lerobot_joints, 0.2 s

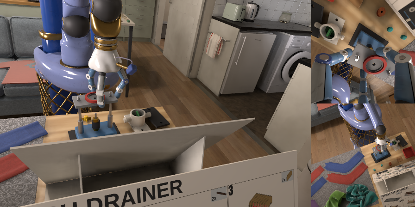R joints 10 21 -3 105 1 55 89, 486 -101 956, -1 -1 -100, -22 -98 1, 61, tips 0 -35 146, 34 20 146, -34 20 147. Torso joints 504. Base. Camera 980 -381 1285, -61 61 -52, 65 75 12
{"j1.pos": 10.5, "j2.pos": 20.9, "j3.pos": -3.2, "j4.pos": 104.6, "j5.pos": 0.9, "j6.pos": 54.8, "j7.pos": 88.6, "grip.pos": 43, "thumb_x.pos": 0.0, "thumb_y.pos": -35.4, "thumb_z.pos": 146.1, "index_x.pos": 34.5, "index_y.pos": 20.4, "index_z.pos": 146.3, "middle_x.pos": -34.1, "middle_y.pos": 20.2, "middle_z.pos": 146.5, "t1.pos": 503.7, "forward.pos": 0.0, "left.pos": 0.0, "turn_left.pos": 0.0}

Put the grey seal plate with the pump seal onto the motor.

{"j1.pos": 10.4, "j2.pos": 22.6, "j3.pos": -3.3, "j4.pos": 106.0, "j5.pos": 1.1, "j6.pos": 51.6, "j7.pos": 88.5, "grip.pos": 32, "thumb_x.pos": 0.0, "thumb_y.pos": -29.2, "thumb_z.pos": 144.7, "index_x.pos": 17.6, "index_y.pos": 15.2, "index_z.pos": 142.3, "middle_x.pos": -17.2, "middle_y.pos": 14.7, "middle_z.pos": 142.4, "t1.pos": 503.7, "forward.pos": 0.2, "left.pos": 0.1, "turn_left.pos": 0.0}
